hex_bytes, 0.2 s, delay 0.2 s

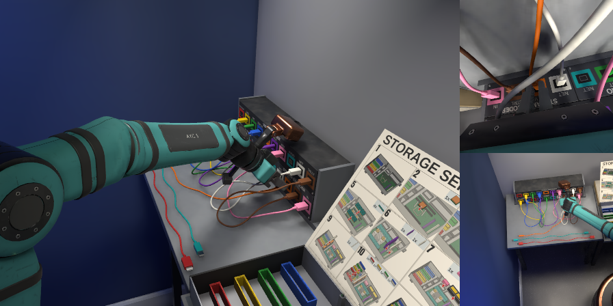R 153 581 887, 66 71 25, -36 0 93, 10. Camera 641, 1 48 88, 100 -2 0

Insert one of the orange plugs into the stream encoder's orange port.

8127FB7E7800800800CEE
